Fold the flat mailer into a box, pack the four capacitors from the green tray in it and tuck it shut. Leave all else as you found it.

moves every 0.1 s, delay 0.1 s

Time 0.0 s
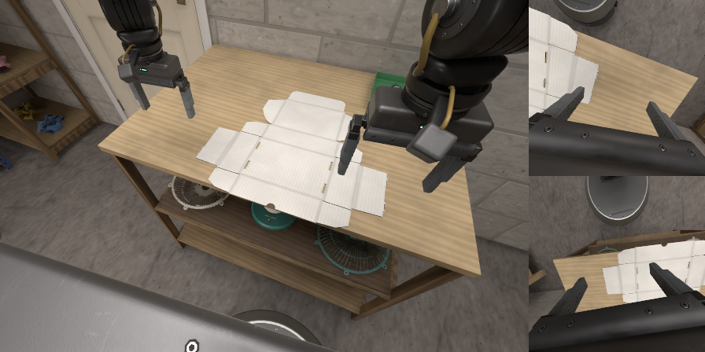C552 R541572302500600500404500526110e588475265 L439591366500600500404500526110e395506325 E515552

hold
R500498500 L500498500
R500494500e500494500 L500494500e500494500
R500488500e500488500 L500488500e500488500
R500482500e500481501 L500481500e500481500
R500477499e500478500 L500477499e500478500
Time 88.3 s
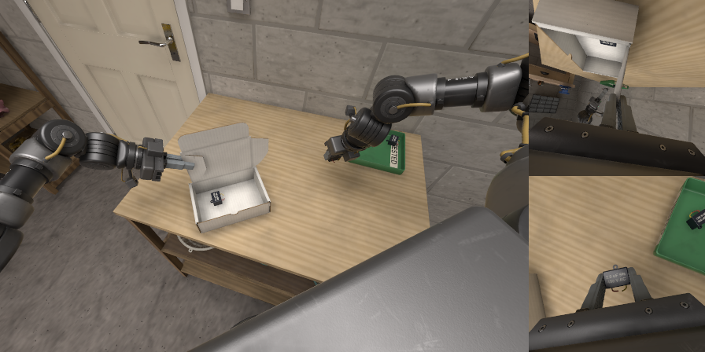C552 R549644377489591541596500527039e611554337 L446630357584549524473499596005e385589279 E476553

R442499482499497500500
R444500481499498500500
R444501479500498500500e437499523
R444501477500498500500e434498521
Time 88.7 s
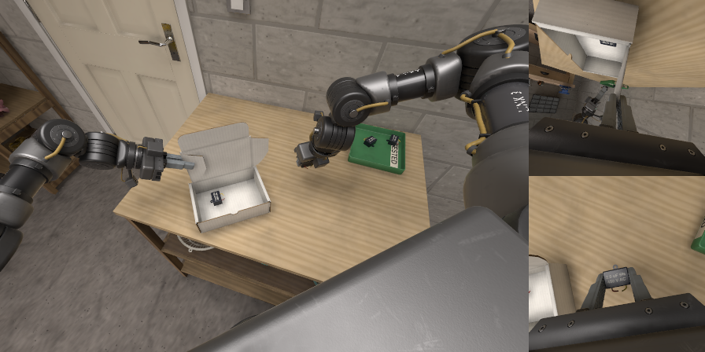C552 R526644370487591540595500530039e590553349 L446630357584549524473499596005e385588279 E476553

R445501476500498500500e432497517
R446500475
R447500474
R448500473e427495501
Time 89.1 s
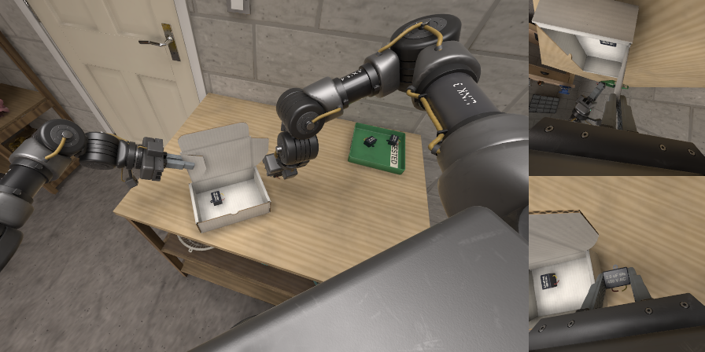C552 R504644360486591540595500533039e563553355 L446630357584549524473499596005e385589279 E476553

R447500472e424489494
R449499472e424483488
R450501471e427484482
R453504472
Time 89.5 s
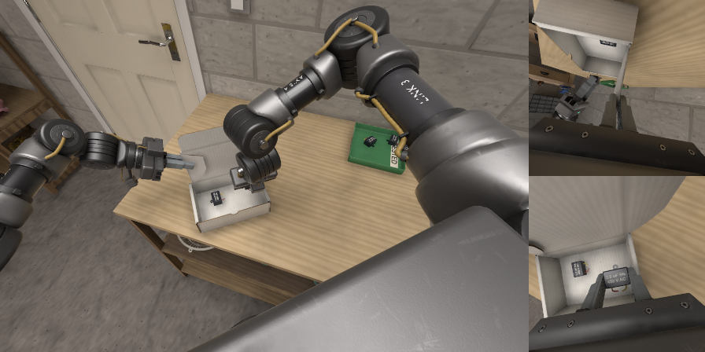C552 R483644349486591540595500533039e533549354 L446630357584549524473499596005e385588279 E476553

R459513477
R467525482
R477539489
R485546493
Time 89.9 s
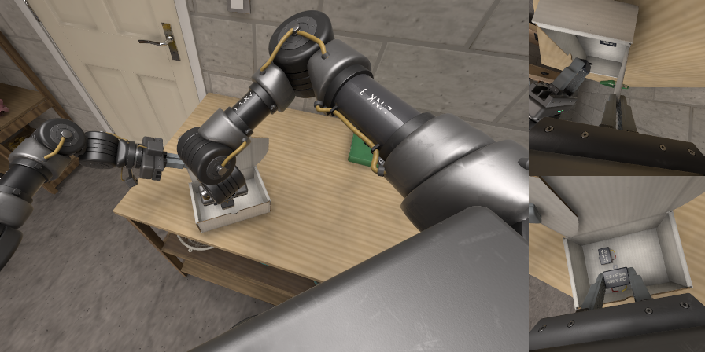C552 R466649340487591540595500532039e512551346 L446630357584549524473499596005e385588279 E476553

R493537497e497535495
R498523499
R500511501
R501507500500499500515
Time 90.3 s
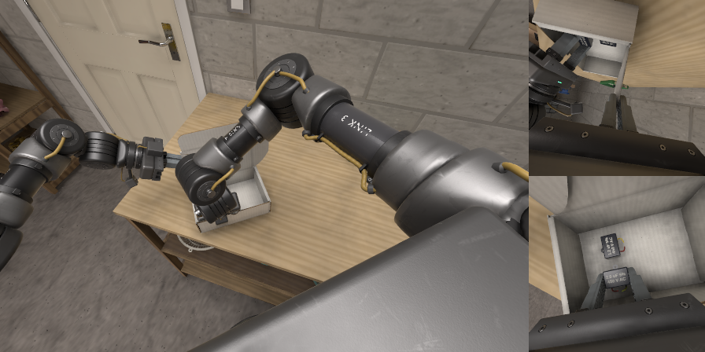C552 R462663337487591540595500532039e509565343 L446630357584549524473499596005e385588279 E476553

R500504501
R500501501500500500500
hold
R500500500
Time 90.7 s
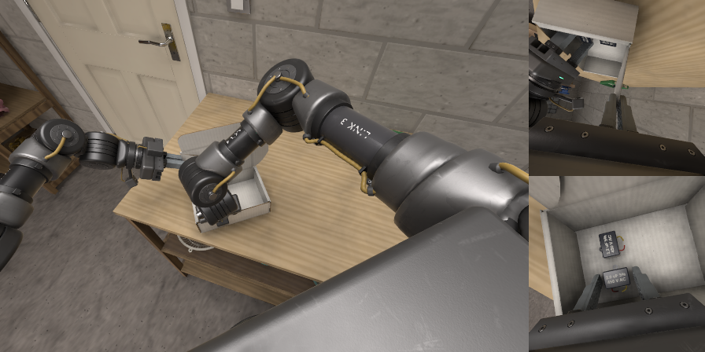C552 R462665338486591540594500533054e509566343 L446630357584549524473499596005e385588279 E476553

hold
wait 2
R500487500
R500473500
R504458501e502463506
